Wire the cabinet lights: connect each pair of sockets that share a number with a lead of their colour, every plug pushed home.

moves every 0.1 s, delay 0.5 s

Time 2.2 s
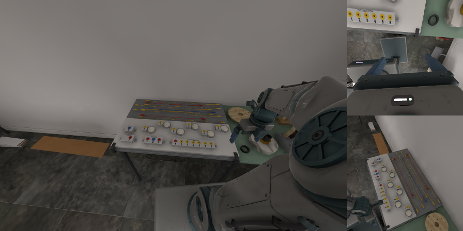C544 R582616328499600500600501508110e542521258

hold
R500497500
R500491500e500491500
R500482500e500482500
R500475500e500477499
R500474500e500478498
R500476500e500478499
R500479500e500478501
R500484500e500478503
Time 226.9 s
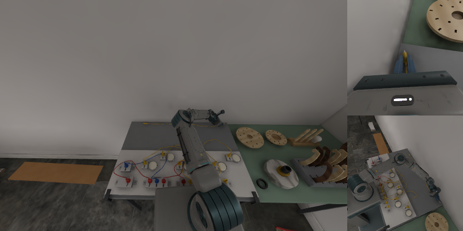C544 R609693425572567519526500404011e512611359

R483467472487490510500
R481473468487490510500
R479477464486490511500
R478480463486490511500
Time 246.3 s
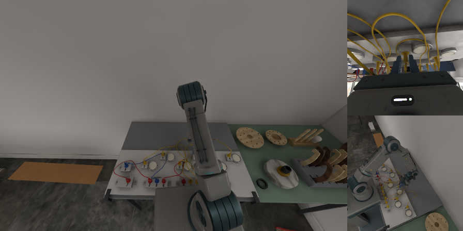C544 R538683346499574433600500498021e517564344

R501468516
R497466513500500500520
R489468510
R479473507500499500531
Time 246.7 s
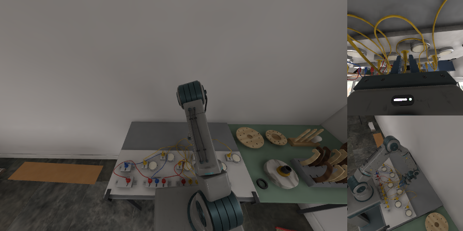C544 R538679350499574433600500498021e517562343

R469479505
R460485504501500500520
R455489504
R453489504501500500520
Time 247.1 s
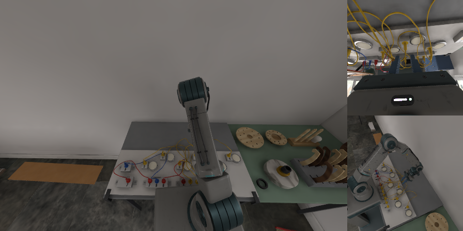C544 R536665356499574433600500498041e517556338

R454490504501500500500
R455490504501500500510e482500492
R457491504e482501493
R464492503e486501494
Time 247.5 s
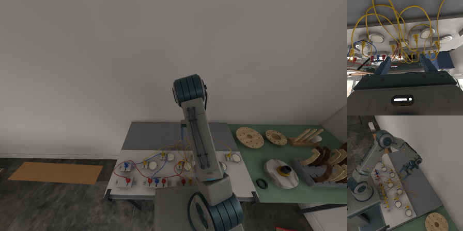C544 R521658358499575434600500499080e511552333

R474494502501501501500
R485496501
R494498501
hold
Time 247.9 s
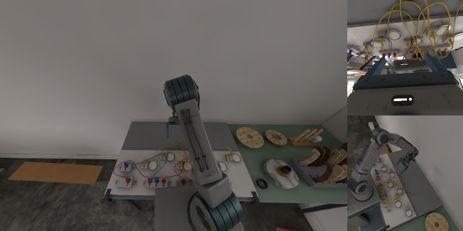C544 R501654359500576435600499499110e504552330

hold
hold
hold
hold
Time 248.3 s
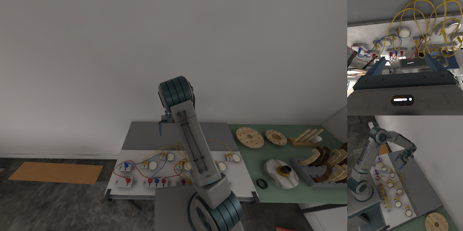C544 R494652360499577436600500499110e502552328

hold
hold
hold
hold
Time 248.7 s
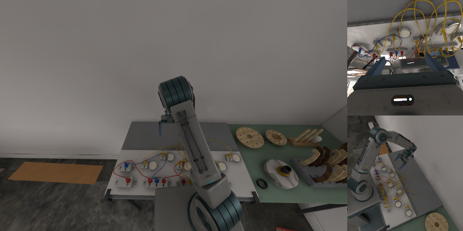C544 R494652360499576436600500498110e502552328

hold
hold
hold
hold
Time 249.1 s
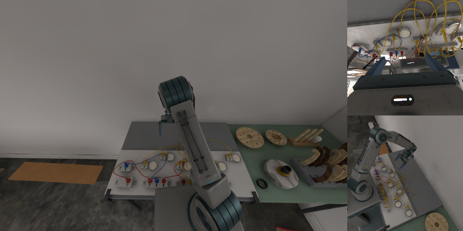C544 R494652360499576436600500498110e502552329

done
